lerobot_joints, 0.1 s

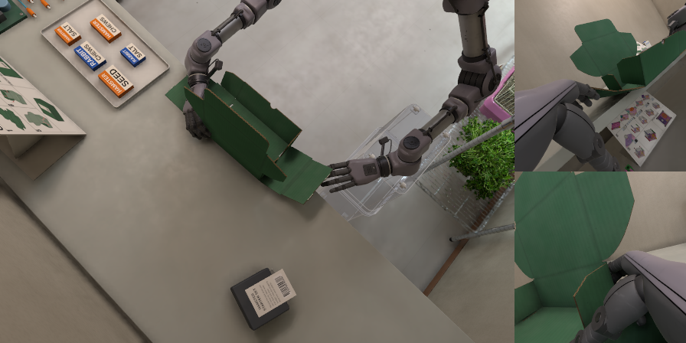R joints 16 -1 78 76 -47 -22, 608 -49 880, 17 89 -42, 93 0 38, 81, tips 24 -16 122, 23 79 125, 5 80 125, -14 87 122, -25 30 74. L joints -15 44 103 109 -31 -66, 460 318 857, 43 -43 -79, -67 43 -60, 96, tips 15 19 119, 27 -114 120, 5 -113 121, -17 -114 118, -41 -109 98. Torso joints 477. Base. Camera 975 252 1961, -31 -10 -95, -64 76 13
{"right_j1.pos": 15.9, "right_j2.pos": -1.1, "right_j3.pos": 78.3, "right_j4.pos": 76.1, "right_j5.pos": -46.5, "right_j6.pos": -21.7, "right_grip.pos": 84, "right_thumb_x.pos": 23.8, "right_thumb_y.pos": -16.4, "right_thumb_z.pos": 121.5, "right_index_x.pos": 23.4, "right_index_y.pos": 79.0, "right_index_z.pos": 125.4, "right_middle_x.pos": 5.0, "right_middle_y.pos": 80.4, "right_middle_z.pos": 125.4, "right_ring_x.pos": -14.4, "right_ring_y.pos": 87.4, "right_ring_z.pos": 121.7, "right_little_x.pos": -25.2, "right_little_y.pos": 29.9, "right_little_z.pos": 73.7, "left_j1.pos": -14.6, "left_j2.pos": 43.9, "left_j3.pos": 103.3, "left_j4.pos": 109.1, "left_j5.pos": -31.1, "left_j6.pos": -66.2, "left_grip.pos": 100, "left_thumb_x.pos": 15.3, "left_thumb_y.pos": 19.2, "left_thumb_z.pos": 119.3, "left_index_x.pos": 26.9, "left_index_y.pos": -114.1, "left_index_z.pos": 119.5, "left_middle_x.pos": 5.0, "left_middle_y.pos": -113.3, "left_middle_z.pos": 121.0, "left_ring_x.pos": -16.9, "left_ring_y.pos": -113.6, "left_ring_z.pos": 117.6, "left_little_x.pos": -41.4, "left_little_y.pos": -109.5, "left_little_z.pos": 98.1, "t1.pos": 477.1, "forward.pos": 0.0, "left.pos": 0.0, "turn_left.pos": 0.0}

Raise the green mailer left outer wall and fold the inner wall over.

{"right_j1.pos": 14.8, "right_j2.pos": -0.4, "right_j3.pos": 76.3, "right_j4.pos": 81.2, "right_j5.pos": -46.0, "right_j6.pos": -26.9, "right_grip.pos": 86, "right_thumb_x.pos": 13.0, "right_thumb_y.pos": -20.6, "right_thumb_z.pos": 119.6, "right_index_x.pos": 22.4, "right_index_y.pos": 73.5, "right_index_z.pos": 124.8, "right_middle_x.pos": 5.0, "right_middle_y.pos": 80.2, "right_middle_z.pos": 125.4, "right_ring_x.pos": -14.7, "right_ring_y.pos": 87.6, "right_ring_z.pos": 121.9, "right_little_x.pos": -25.1, "right_little_y.pos": 29.8, "right_little_z.pos": 74.9, "left_j1.pos": -17.5, "left_j2.pos": 44.9, "left_j3.pos": 111.6, "left_j4.pos": 101.8, "left_j5.pos": -25.4, "left_j6.pos": -47.8, "left_grip.pos": 100, "left_thumb_x.pos": 15.3, "left_thumb_y.pos": 17.2, "left_thumb_z.pos": 119.9, "left_index_x.pos": 25.9, "left_index_y.pos": -103.4, "left_index_z.pos": 124.5, "left_middle_x.pos": 5.0, "left_middle_y.pos": -103.6, "left_middle_z.pos": 124.9, "left_ring_x.pos": -15.9, "left_ring_y.pos": -103.2, "left_ring_z.pos": 121.6, "left_little_x.pos": -39.4, "left_little_y.pos": -100.0, "left_little_z.pos": 104.5, "t1.pos": 475.9, "forward.pos": 0.1, "left.pos": 0.0, "turn_left.pos": 0.0}
